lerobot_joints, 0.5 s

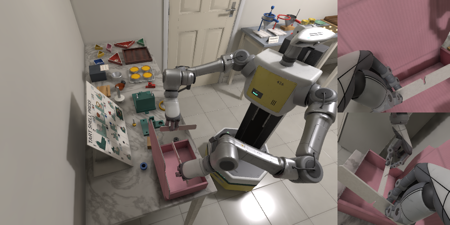R joints 62 45 -28 102 74 -88 -1, 700 -167 985, 7 -5 -100, 56 83 0, 0, tips 17 44 134, 26 58 135, 7 58 135, -11 47 60. L joints 69 32 -47 82 63 -66 36, 785 16 909, -8 -26 -96, -90 42 -4, 0, tips 17 -44 134, 25 -60 135, 6 -59 135, -11 -47 60. Torso joints 585. Base. Camera 1099 242 1680, -46 -51 -73, -76 65 3
{"right_j1.pos": 62.3, "right_j2.pos": 44.8, "right_j3.pos": -27.6, "right_j4.pos": 101.6, "right_j5.pos": 74.3, "right_j6.pos": -87.9, "right_j7.pos": -0.8, "right_grip.pos": 0, "right_thumb_x.pos": 17.4, "right_thumb_y.pos": 43.6, "right_thumb_z.pos": 133.7, "right_index_x.pos": 25.7, "right_index_y.pos": 58.4, "right_index_z.pos": 135.1, "right_middle_x.pos": 7.2, "right_middle_y.pos": 58.4, "right_middle_z.pos": 135.1, "right_ring_x.pos": -10.7, "right_ring_y.pos": 47.0, "right_ring_z.pos": 60.1, "left_j1.pos": 69.3, "left_j2.pos": 31.7, "left_j3.pos": -47.2, "left_j4.pos": 82.1, "left_j5.pos": 62.7, "left_j6.pos": -66.2, "left_j7.pos": 36.4, "left_grip.pos": 0, "left_thumb_x.pos": 17.5, "left_thumb_y.pos": -44.1, "left_thumb_z.pos": 134.1, "left_index_x.pos": 25.5, "left_index_y.pos": -59.5, "left_index_z.pos": 135.1, "left_middle_x.pos": 6.3, "left_middle_y.pos": -58.8, "left_middle_z.pos": 134.7, "left_ring_x.pos": -10.7, "left_ring_y.pos": -47.0, "left_ring_z.pos": 60.1, "t1.pos": 585.4, "forward.pos": 0.0, "left.pos": 0.0, "turn_left.pos": 0.0}

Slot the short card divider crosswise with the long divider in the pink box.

{"right_j1.pos": 65.3, "right_j2.pos": 35.7, "right_j3.pos": -33.1, "right_j4.pos": 87.6, "right_j5.pos": 73.4, "right_j6.pos": -82.3, "right_j7.pos": -14.5, "right_grip.pos": 0, "right_thumb_x.pos": 15.9, "right_thumb_y.pos": 53.6, "right_thumb_z.pos": 130.4, "right_index_x.pos": 24.3, "right_index_y.pos": 52.7, "right_index_z.pos": 133.1, "right_middle_x.pos": 6.1, "right_middle_y.pos": 54.1, "right_middle_z.pos": 133.3, "right_ring_x.pos": -10.7, "right_ring_y.pos": 46.4, "right_ring_z.pos": 60.2, "left_j1.pos": 64.6, "left_j2.pos": 29.7, "left_j3.pos": -48.6, "left_j4.pos": 80.5, "left_j5.pos": 58.8, "left_j6.pos": -60.7, "left_j7.pos": 34.7, "left_grip.pos": 0, "left_thumb_x.pos": 14.5, "left_thumb_y.pos": -53.1, "left_thumb_z.pos": 131.1, "left_index_x.pos": 24.5, "left_index_y.pos": -55.2, "left_index_z.pos": 133.5, "left_middle_x.pos": 6.6, "left_middle_y.pos": -55.5, "left_middle_z.pos": 133.4, "left_ring_x.pos": -10.7, "left_ring_y.pos": -46.3, "left_ring_z.pos": 60.5, "t1.pos": 585.4, "forward.pos": 0.0, "left.pos": 0.0, "turn_left.pos": 0.0}
